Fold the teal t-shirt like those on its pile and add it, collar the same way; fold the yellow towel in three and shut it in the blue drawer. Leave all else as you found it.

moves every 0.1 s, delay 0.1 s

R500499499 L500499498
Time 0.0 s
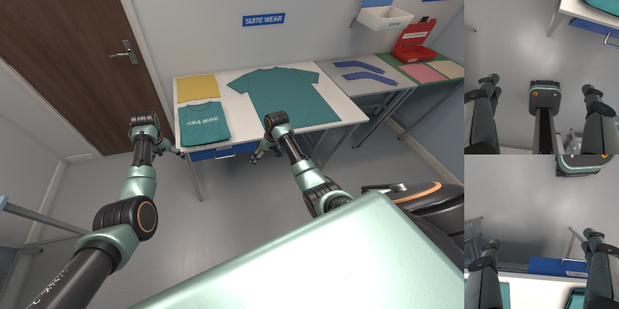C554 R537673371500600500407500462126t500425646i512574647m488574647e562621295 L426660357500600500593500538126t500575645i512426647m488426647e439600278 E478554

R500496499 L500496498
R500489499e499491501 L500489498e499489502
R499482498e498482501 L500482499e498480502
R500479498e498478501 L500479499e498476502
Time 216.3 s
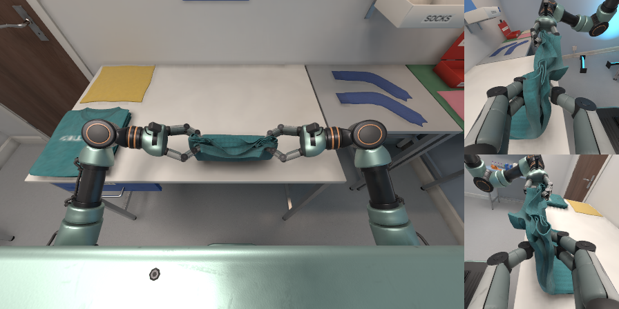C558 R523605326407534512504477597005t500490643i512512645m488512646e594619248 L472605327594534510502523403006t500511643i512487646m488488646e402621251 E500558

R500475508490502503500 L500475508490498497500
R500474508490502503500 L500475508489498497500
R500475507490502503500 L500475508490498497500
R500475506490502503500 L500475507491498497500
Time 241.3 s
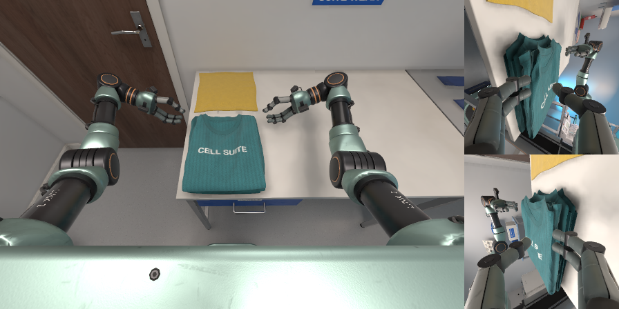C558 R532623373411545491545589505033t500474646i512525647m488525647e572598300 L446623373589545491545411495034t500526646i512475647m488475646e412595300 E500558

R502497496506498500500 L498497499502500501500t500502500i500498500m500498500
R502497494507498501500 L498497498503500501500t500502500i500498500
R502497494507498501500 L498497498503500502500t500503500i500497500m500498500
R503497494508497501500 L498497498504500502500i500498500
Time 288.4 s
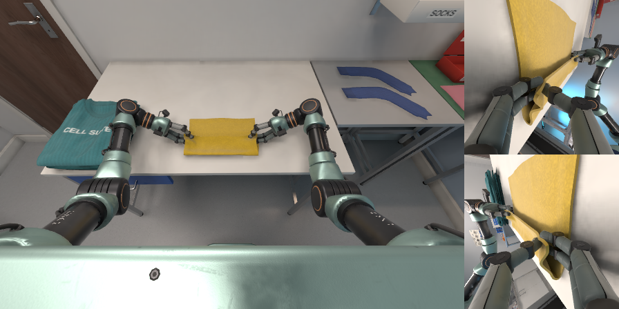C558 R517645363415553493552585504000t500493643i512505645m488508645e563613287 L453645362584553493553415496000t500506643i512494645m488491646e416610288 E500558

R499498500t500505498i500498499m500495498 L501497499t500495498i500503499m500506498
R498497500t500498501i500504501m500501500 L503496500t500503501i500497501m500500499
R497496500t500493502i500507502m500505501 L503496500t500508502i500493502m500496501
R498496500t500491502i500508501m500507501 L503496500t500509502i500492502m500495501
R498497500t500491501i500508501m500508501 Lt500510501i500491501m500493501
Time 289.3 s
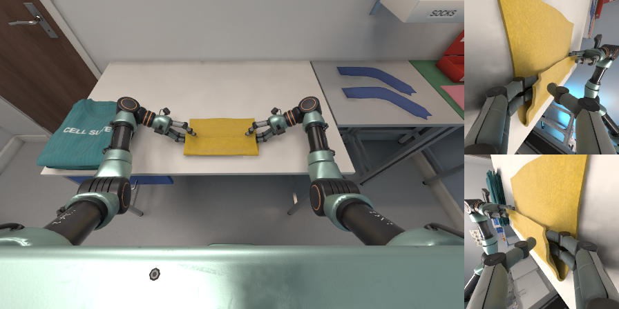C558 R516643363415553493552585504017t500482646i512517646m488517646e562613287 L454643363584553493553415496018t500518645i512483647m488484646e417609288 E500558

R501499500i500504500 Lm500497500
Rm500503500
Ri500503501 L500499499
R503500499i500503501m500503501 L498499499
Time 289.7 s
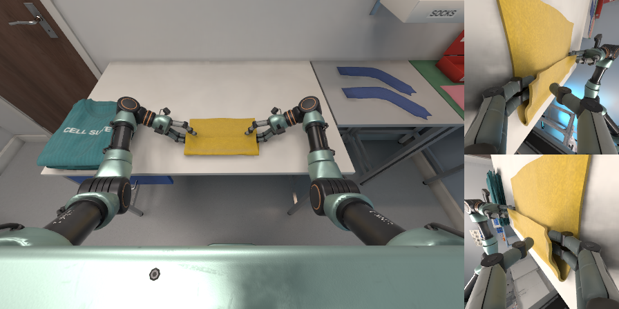C558 R516643363415553493552585504023t500479646i512519646m488519646e562612288 L455643363584553493553415496024t500521645i512481647m488481646e417609288 E500558

R506500499i500504501m500504501 L495499499i500499500m500499500
R508500499 L493499499i500499500
R510500499i500504501 L491499499
R510500499i500504501 L491499499
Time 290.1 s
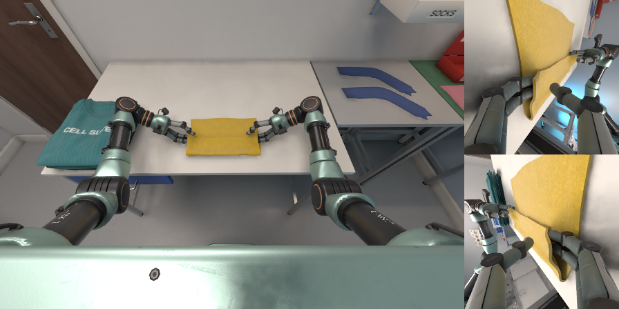C558 R518643363415553493553585504024t500479646i512520646m488520646e563612288 L453643363584553493553415496025t500522645i512480647m488480646e416609288 E500558

R510500499t500499500i500505501m500504501 L491499499t500501500i500499500m500499500
R509500498 L492499499
R509500498m500504501 L493499499
R508500499 L493498499
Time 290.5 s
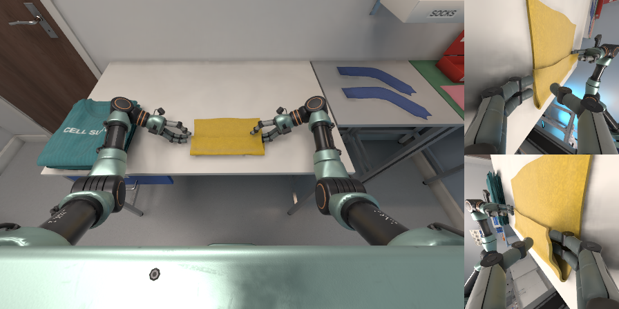C558 R522643363415553493553585504025t500478646i512521647m488521647e566612288 L449643363584553493553415496026t500522645i512479647m488479646e413608289 E500558

R508499499m500504500 L493498499
R509499499i500504500 L492497499
R509499499i500504500 L493497499
R506499498 L496498499
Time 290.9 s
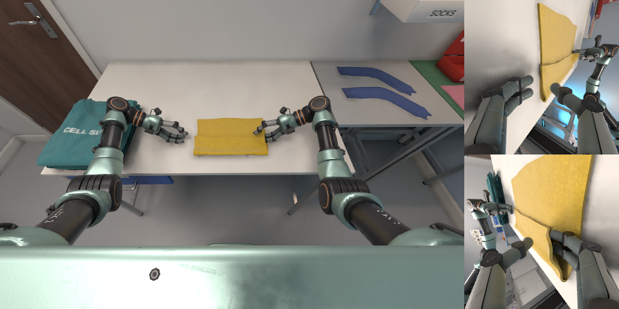C558 R526642363415553493553585504027t500478646i512522647m488522647e568611288 L445643363584553493553415496027t500522645i512479647m488479646e411607289 E500558

R502499498
hold
Ri500502501m500501501
hold
Ri500501501
Ri500501500
Rm500500499 L501499499
Ri500501500
Ri500501500
Ri500501500m500500501
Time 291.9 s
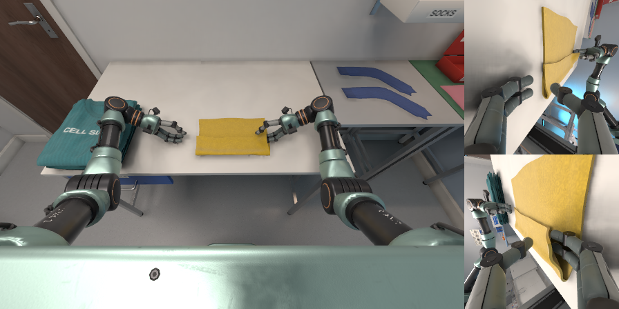C558 R526642363415553493553585504027t500478646i512521646m488522647e569611288 L444643363584553493553415496027t500522645i512479647m488479646e411606289 E500558

Ri500500499m500500501
R500499499i500499500
R500497499
R500496499i500500501
R500496499
R501497499
R504497499
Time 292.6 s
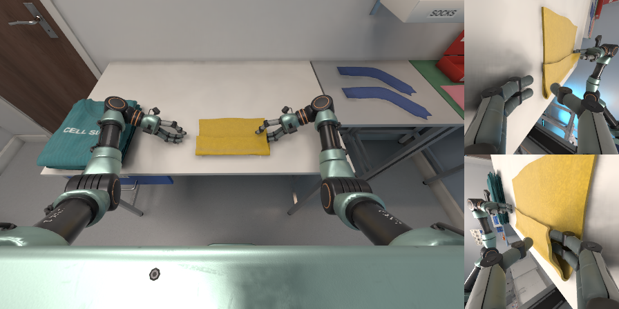C558 R526641363415553493552585504027t500478646i512521647m488522647e569611288 L444643363584553493553415496027t500522645i512479647m488479646e411606289 E500558

R507498499
R510498499
R512498499
R512499499
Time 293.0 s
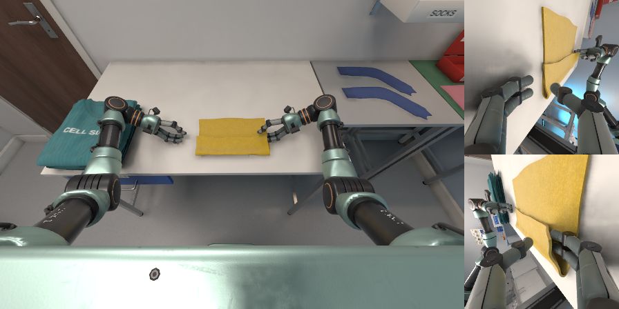C558 R530641363415553493552585504027t500478646i512521647m488522647e571610288 L444643363584553493553415496027t500522645i512479647m488479646e411606289 E500558

R511499499
R511499499
R512499499
R512499499
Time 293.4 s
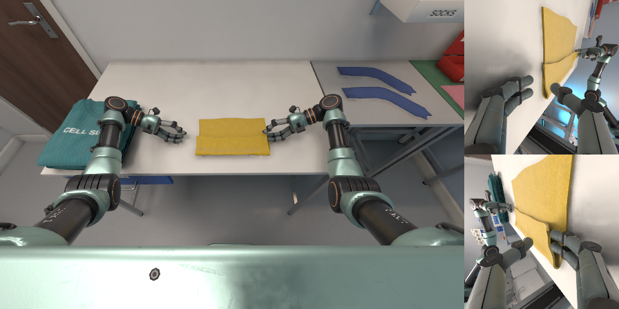C558 R534641363415553493552585504027t500478646i512521647m488522647e573610288 L444643363584553493553415496027t500522645i512479647m488479646e411606289 E500558

R510499499
R505499499
hold
hold
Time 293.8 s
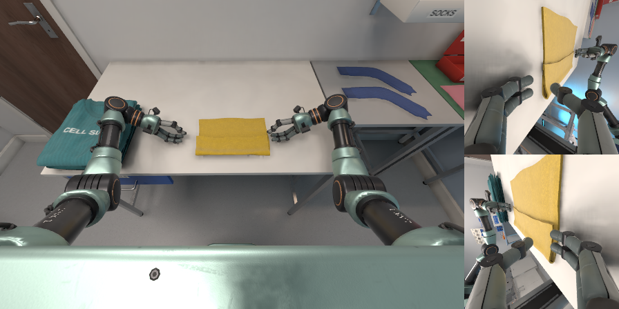C558 R538641363415553493552585504027t500478646i512521647m488522647e575609288 L444643363584553493553415496027t500522645i512479647m488479646e411606289 E500558

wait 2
R499499499
hold
R499499499
hold
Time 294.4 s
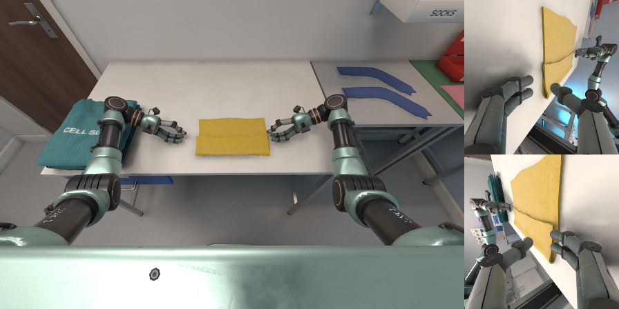C558 R538641363415553493552585504027t500478646i512521647m488522647e575609288 L444643363584553493553415496027t500522645i512479647m488479646e411606289 E500558

hold
hold
R502497498505497500500 L503496498504503500500
R505495498510495500500 L505493498509505500500
R506494498512494499500 L506492498512506500500
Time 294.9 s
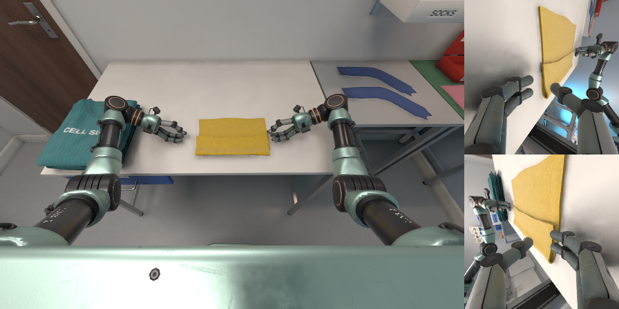C558 R538640363415553493552585510027t500478646i512521647m488522647e576609288 L445642363584553493553416491027t500522645i512479647m488479646e411607289 E500558

R506495498512494499500t500499500i500501500 L506493497512506500500t500501500i500499500m500499500
R505495498511494500500 L505493497512506500500
R504495498511494500500 L505493498511506500500
R504495498511494500500 L505494498511506500500
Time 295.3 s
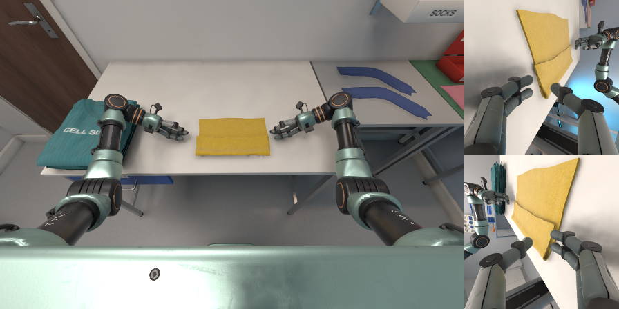C558 R540638363416555495551581529028t500477646i512522647m488522647e577609287 L447639362584555495551419471028t500523645i512478647m488478647e411609287 E500558

R504495497512494500500m500501500 L505495498511506500500i500499500m500499500
R503495497512495500500 L504494498512505500500
R503496498511495500500 L504494498512505500500
R502496498511494500500 L504495497512506500500
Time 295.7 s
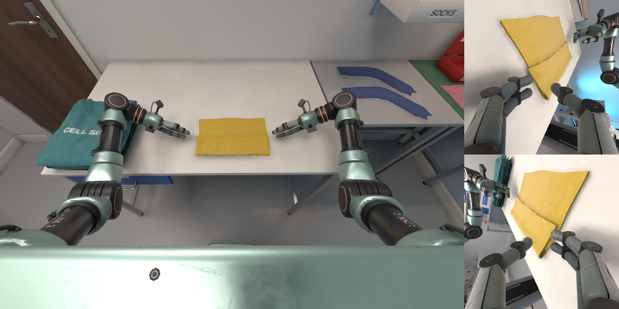C558 R542637362417556498548574546028t500477646i512522647m488522647e579610285 L449637362583555498548426454029t500523645i512477647m488477647e412610285 E500558

R502496498512494500500t500499500 L504495497511506500500t500501500
R501497497512494500500 L504496498511506501500
R500496497512493499500 L504496498512507501500
R500496498512492499500 L503496498513508501500
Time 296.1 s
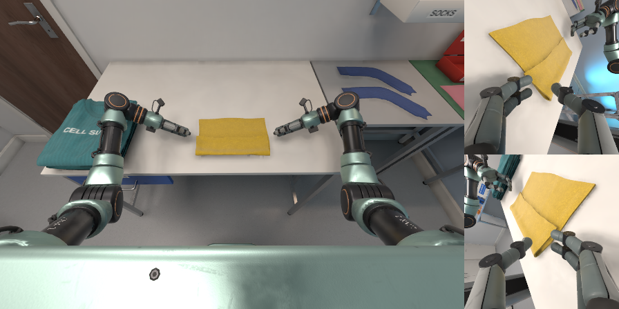C558 R543636362417556500543564563029t500476646i512522647m488523647e580611283 L451636362583556499544436437030t500524645i512477647m488477647e412612283 E500558

R499497498513492499500t500499500i500501500m500501500 L503497497513508501500i500499500m500499500
R499497497513492498500 L503497497513508501500
R499497497514492498500 L503497497513508502500
R498497497514492499500 L502497497513508502500
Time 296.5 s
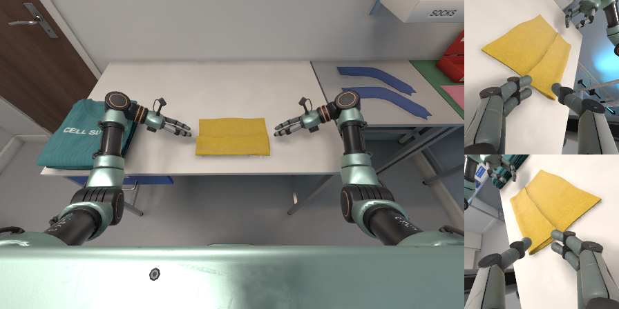C558 R542635361419558501536549579031t500475646i512523647m488523647e580612282 L452635361582558501536450421031t500524645i512477647m488477647e412613282 E500558

R498497497513492499500 L502497497514508501500t500501500
R498497497513492498500 L502497498514508501500
R498497497514491498500 L502497498514508502500
R497497497513491499500 L502497497513508502500
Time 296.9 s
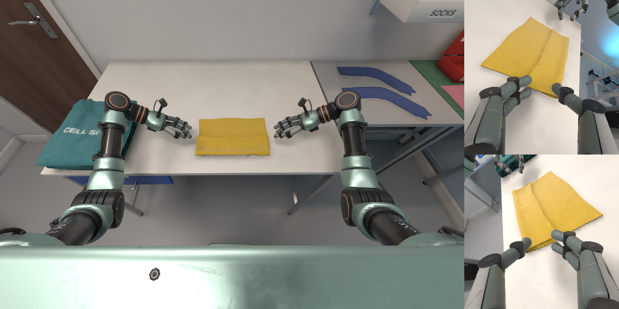C558 R542634360420560503525528593031t500475646i512523647m488523647e580613280 L453634360580560503525471408032t500525645i512476647m488476647e413614280 E500558

R497497497513492499500t500499500i500501500m500501500 L502498496513509502500i500499500m500499500
R497498497513492498500 L502498497513508502500
R497498497513492498500 L503497497513508501500
R496498497514492499500i500501499m500500499 L502497497514509501500
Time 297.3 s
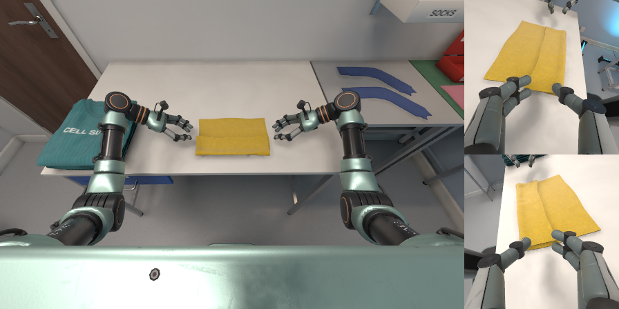C558 R540633360421561505515511598032t500474646i512524647m488524647e580614279 L454633359579561505515488402032t500525645i512476647m488476647e413615279 E500558

R497498497514492499500m500501499 L502498497514509502500t500501500
R497497497513492498500 L502498497513508502500
R497498498513491498500i500501500 L503498498513508502500
R496499498514491498500 L503499498514508502500
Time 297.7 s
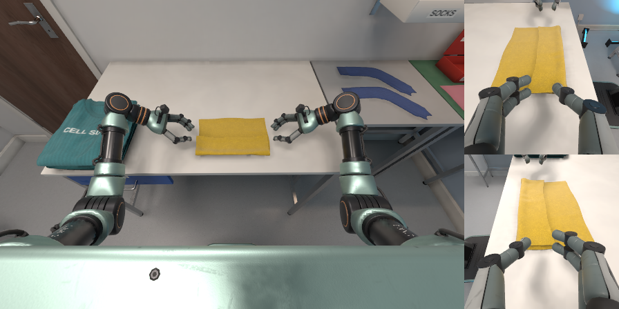C558 R539633359422562508501488599033t500474646i512525646m488525646e579615277 L455633359578562507500512401033t500526645i512476647m488476647e413616277 E500558

R497499497513492499500t500499500 L503499498513508501500t500501500i500499500m500499500
R497498497513492499500 L503499497513508501500
R497498498513492498500 L503498497513508502500
R496499498513492498500 L503498498513508502500
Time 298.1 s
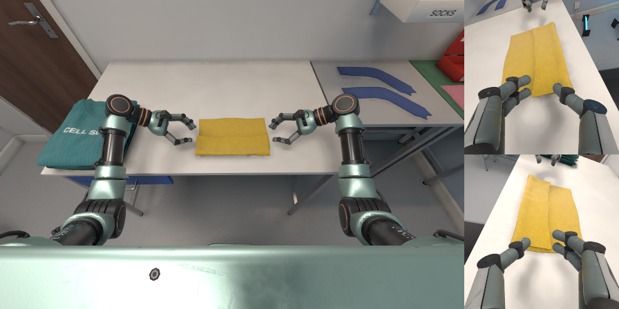C558 R537633358422562511488469594034t500474646i512525646m488525646e579617275 L456633358578562510488531406035t500527645i512475647m488475647e413617275 E500558

R496499498512492497500i500501500m500501500 L503499498512508503500m500499500
R496500498511492497500 L504500498511508503500
R496500498511491497500 L505500498510509503500
R495500498511491497500 L505500498511509503500
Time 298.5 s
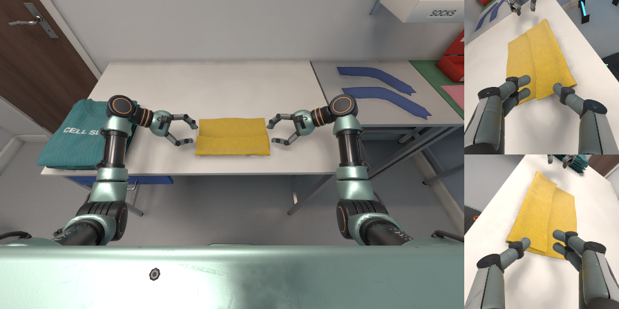C558 R536633358423563512477456586035t500473646i512526646m488526646e578617274 L458633358577563511477544413035t500527645i512475647m488474647e414618274 E500558

R495499498511492497500t500499500i500501500 L504500498511508503500t500501500i500499500
R495500498511492497500 L504500498511508503500
R495500498511491497500 L505500498511508503500
R495501498510492497500 L506501498511508503500
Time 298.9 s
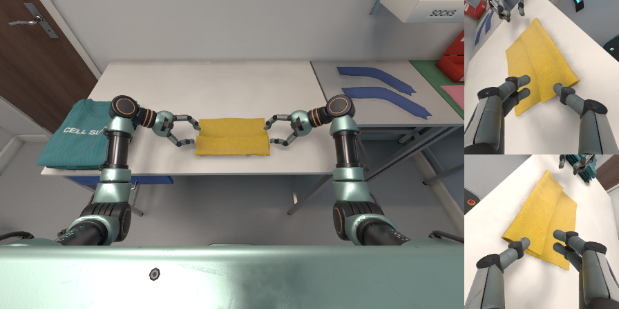C558 R534633358425565513464443574036t500473646i512526646m488526646e576618274 L460633357576564512464556426036t500527645i512474647m488474647e416619274 E500558

R495501498511492497500t500499500m500501500 L506501498511508503500i500499500m500499500
R494501498511491497500 L506501498511509503500
R494501498511492497500 L505501499511509503500
R494501498511492498500 L506501499511508503500
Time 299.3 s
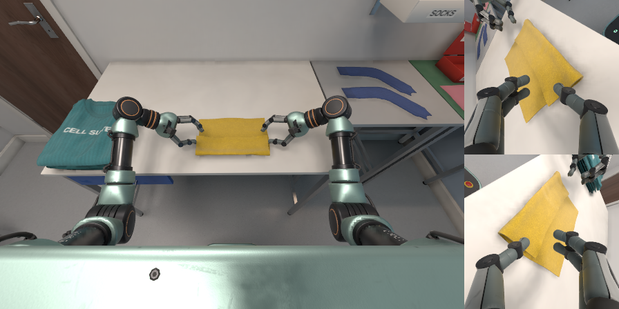C558 R531634357426566514451434557037t500472646i512526646m488527646e573620273 L462634357574566513451566443037t500528645i512473647m488473647e419620273 E500558

R494502498511491497500i500501500m500501500 L506501498511508503500t500501500
R494502498511492497500 L506502498511508503500
R494502498511492497500 L506502498511508503500
R494502498511492497500 L507502498511508503500
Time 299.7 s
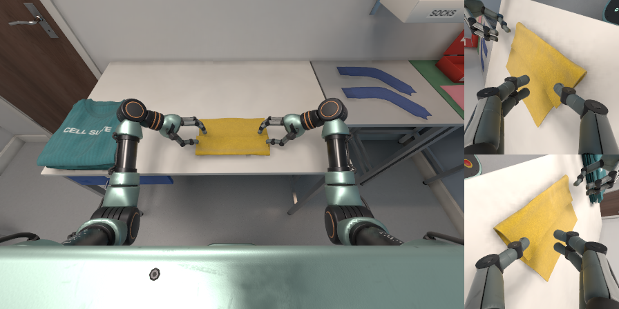C558 R528636357427567516442428538038t500472646i512527647m488527646e570621272 L465635357573567516442572462038t500528645i512473647m488473647e422621272 E500558

R493502498511492497500t500499500i500501500 L507502499511508503500t500501500i500499500m500499500
R493502498511492497500 L506503499511508503500
R494502499510492497500 L506502498510508503500
R496501499506495499500 L504501499506505502500
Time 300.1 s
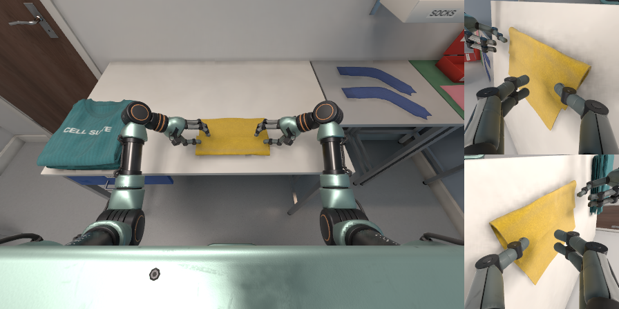C558 R526637357428567518435426519039t500471646i512528647m488527646e567622270 L468637356572567517435574481040t500529646i512472647m488472647e425622271 E500558

hold
hold
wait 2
R500500499 L500500498
R500501499 L500501499
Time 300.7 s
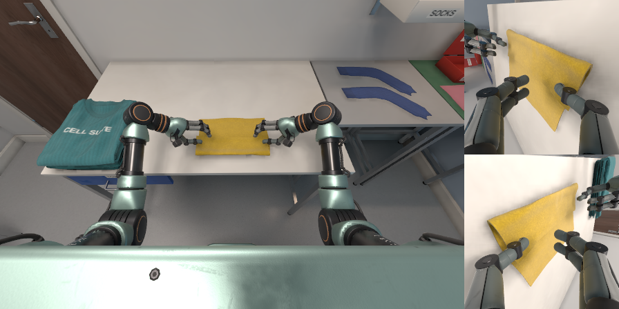C558 R525637357428567518435426517040t500471646i512528647m488527646e567622270 L468637357572567517435574483040t500529646i512472647m488472647e426622271 E500558

R500502499 L500502499
R500502499 L500502499
R500503499 L500503499
R500504499 L500503499
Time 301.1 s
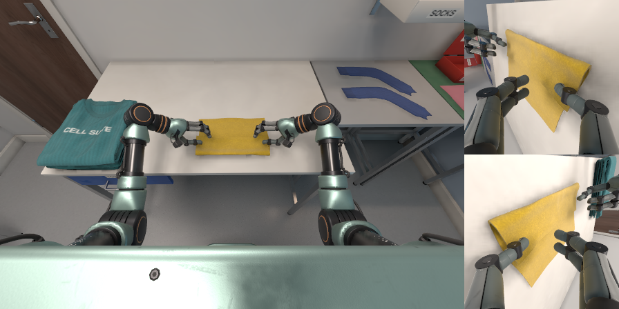C558 R525638357428567518435426517040t500471646i512528647m488527646e567622270 L468638356572567517435574483040t500529646i512472647m488472647e426623270 E500558

R500504499 L500504499
R500503499 L500504499
R500503499 L500503499
R500503499 L500503499
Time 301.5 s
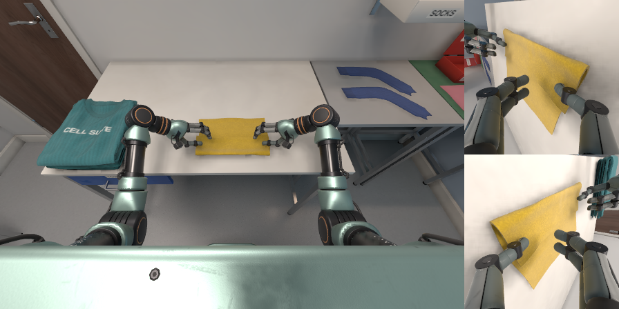C558 R525640357428567518435426517040t500471646i512528647m488527646e567623269 L468640357572567517435574483040t500529646i512472647m488472647e426623270 E500558

R500503499 L500503499
R500503499 L500503499
R500502499 L500502499
R500501499 L500501499
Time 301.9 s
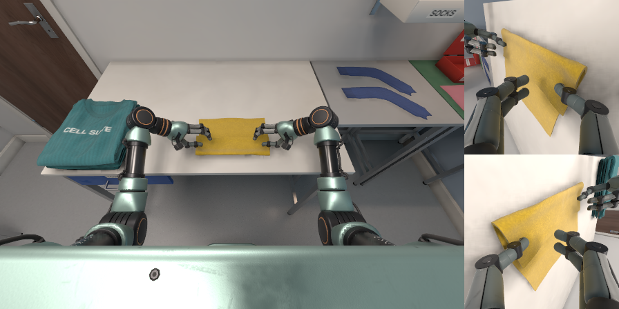C558 R525642357428567518435426517039t500471646i512528647m488527646e567623269 L468642356572567517435574483040t500529645i512472647m488472647e426623269 E500558

hold
Rt500499500
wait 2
R500500499t500498500 L500500499
R500501499 L500501499
R500501496t500497500 L500501496
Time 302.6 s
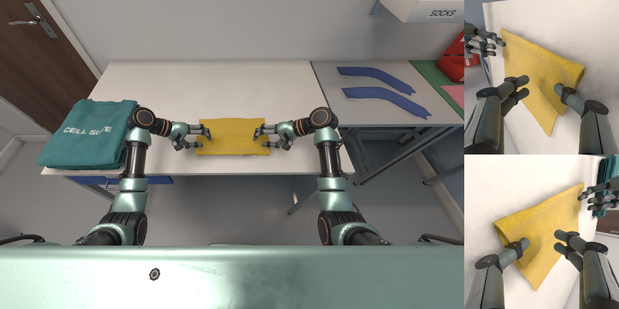C558 R525642357428567518435426517038t500472645i512528647m488527646e567623269 L468642356572567517435574483039t500528645i512472647m488472647e426623269 E500558

R500500493 L500500493
R500500490 L500500490t500502501
R500500487t500496501 L500500488t500503501
R500500485 L500500486
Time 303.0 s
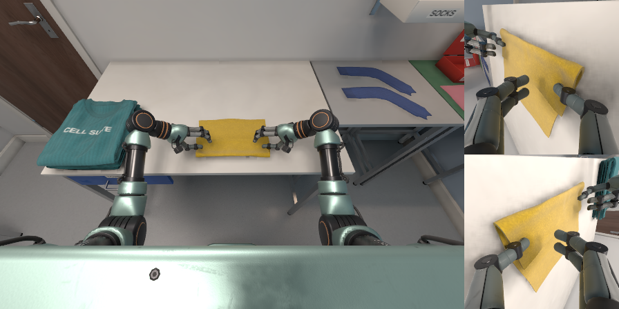C558 R525643354428567518435426517038t500472645i512528647m488527646e567624267 L468643354572567518435574483038t500527645i512472647m488472647e426624267 E500558

R500500484 L500500484t500504501
R500500483t500496501 L500499483
R500500482 L500500482
R500500482 L500500482t500504501
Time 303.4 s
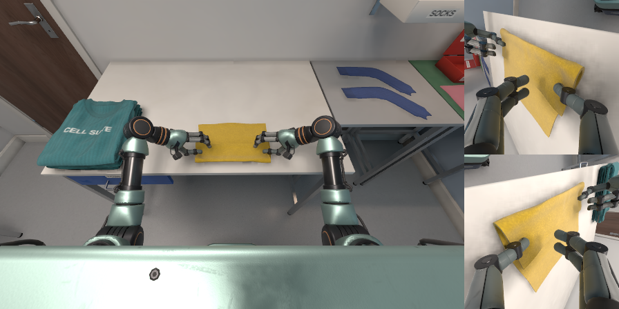C558 R525642347428567518435426517039t500472645i512528647m488527646e568626260 L468643346572567518435574483039t500528646i512472647m488472647e424626260 E500558

R500501481t500496501 L500500481
R500501481 L500500482
R500500481 L500500482t500505501
R500500482t500495501 L500500483t500505501
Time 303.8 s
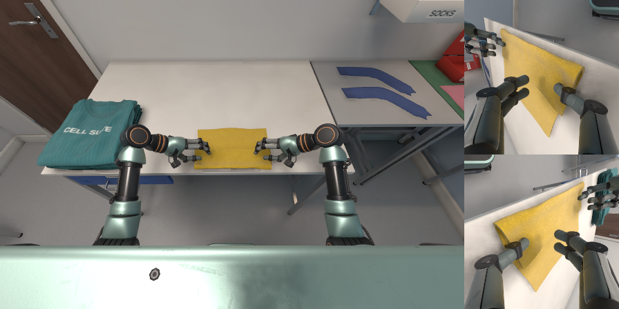C558 R525642340428567518435426516039t500472645i512528647m488527646e570627255 L468642340572567518435574483039t500528646i512472647m488472647e423627255 E500558

R500501483 L500501483t500505500
R501501485 L500501485
R501500486 L501500487
R500501489 L501500489
